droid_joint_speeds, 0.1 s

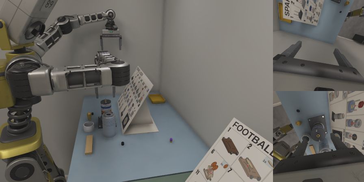R joints 91 16 -88 101 -89 92 14, 388 -2 1030, 0 0 -100, 95 -33 0, 78. L joints 129 26 -128 49 -52 100 -91, 547 281 1241, 0 0 -100, -96 27 0, 110. Torso joints 470. Base. Camera 87 -863 1397, 47 81 -35, 87 -50 1

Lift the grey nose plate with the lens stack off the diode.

[-0.12, -0.02, -0.10, 0.00, -0.14, -0.11, 0.02, 0.29, 0.00, -0.01, 0.00, -0.01, 0.00, 0.00, 0.00, 0.00, -0.001, 0.000, 0.000, 0.00]
